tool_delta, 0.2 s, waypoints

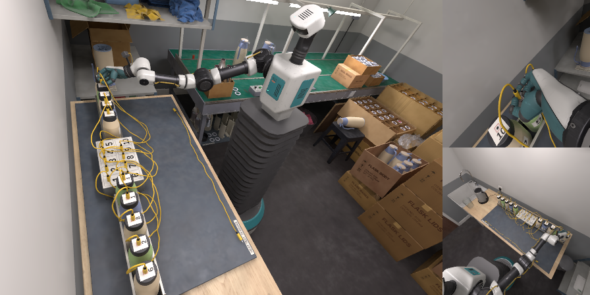R -467 657 1008, -53 54 -65, -77 0 64, 4, tips 18 33 107, 18 61 108, 6 43 74, -10 40 66, -21 39 59. Base. Camera 870, 15 68 71, 98 -21 0

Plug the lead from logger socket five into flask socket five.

R500500500500500500496t500501500i501495500m500500500r500500500l500501500 B500500500
